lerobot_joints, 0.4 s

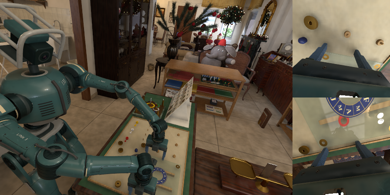R joints 80 9 -91 39 -94 80 -58, 618 -116 28, 0 1 -100, 100 -2 0, 86. L joints 89 4 -124 37 -62 70 118, 620 119 26, 0 0 -100, 100 0 0, 86. Torso joints 368. Base. Camera 697 -488 714, -23 85 -47, 95 30 9
{"right_j1.pos": 79.8, "right_j2.pos": 8.5, "right_j3.pos": -91.4, "right_j4.pos": 39.4, "right_j5.pos": -93.8, "right_j6.pos": 79.9, "right_j7.pos": -57.8, "right_grip.pos": 79, "left_j1.pos": 89.4, "left_j2.pos": 4.3, "left_j3.pos": -123.6, "left_j4.pos": 37.1, "left_j5.pos": -62.5, "left_j6.pos": 70.3, "left_j7.pos": 117.9, "left_grip.pos": 78, "t1.pos": 367.7, "forward.pos": 0.0, "left.pos": 0.0, "turn_left.pos": 0.0}

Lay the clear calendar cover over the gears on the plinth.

{"right_j1.pos": 79.8, "right_j2.pos": 7.9, "right_j3.pos": -91.4, "right_j4.pos": 39.2, "right_j5.pos": -93.8, "right_j6.pos": 79.9, "right_j7.pos": -57.3, "right_grip.pos": 79, "left_j1.pos": 89.2, "left_j2.pos": 3.6, "left_j3.pos": -123.5, "left_j4.pos": 36.5, "left_j5.pos": -62.5, "left_j6.pos": 70.5, "left_j7.pos": 118.2, "left_grip.pos": 78, "t1.pos": 367.6, "forward.pos": 0.0, "left.pos": 0.0, "turn_left.pos": 0.0}
